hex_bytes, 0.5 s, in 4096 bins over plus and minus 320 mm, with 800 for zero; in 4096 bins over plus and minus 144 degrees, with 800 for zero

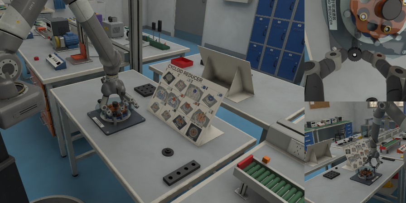R -179 623 1017, 0 100 0, 80 0 60, 24, tips 0 -26 175, 30 113 167, 0 21 177, -30 115 165. Base. Camera 722, 1 48 87, 100 -2 0

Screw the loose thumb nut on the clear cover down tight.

7FC7FF801801803B87F0B8007F780B8007C882780081380D8007B1830800800800
